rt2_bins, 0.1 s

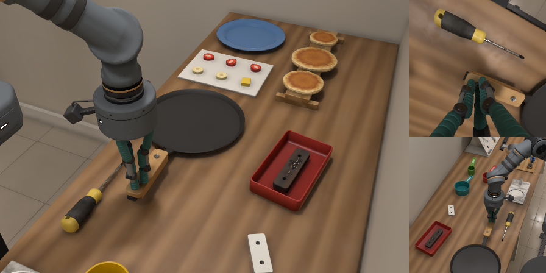R 420 157 62, 1 0 -100, -93 37 -1, 10. Camera 758 -301 647, -30 70 -65, 91 40 1

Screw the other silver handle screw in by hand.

0 128 128 129 128 128 86 242
